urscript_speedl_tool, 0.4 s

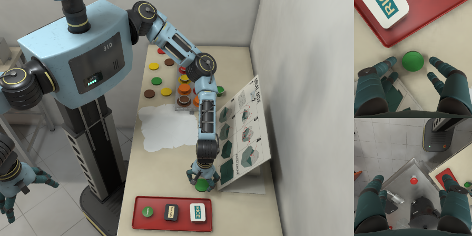R -393 761 365, 0 100 0, 66 0 75, 112, tips 19 -66 131, 19 66 131, -19 66 131, -19 -66 131. L 103 1089 591, 0 100 0, -85 0 53, 63, tips 19 40 131, 19 -40 131, -19 -40 131, -19 40 131. Base. Camera 1134, 0 76 64, 100 0 0

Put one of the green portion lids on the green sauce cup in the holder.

speedl(in_tool([0.000, 0.000, 0.000, 0.00, 0.00, 0.00]), a=5) # right
rq_move(0) # right
set_thumb([0.000, 0.000, 0.000]) # right
set_index([0.000, 0.000, 0.000]) # right
set_middle([0.000, 0.000, 0.000]) # right
set_ring([0.000, 0.000, 0.000]) # right
speedl(in_tool([-0.003, 0.002, 0.002, 0.00, 0.00, 0.00]), a=5) # left
rq_move(109) # left
set_thumb([0.000, 0.000, 0.000]) # left
set_index([0.000, 0.000, 0.000]) # left
set_middle([0.000, 0.000, 0.000]) # left
set_ring([0.000, 0.000, 0.000]) # left
set_base([0.000, 0.000, 0.000])
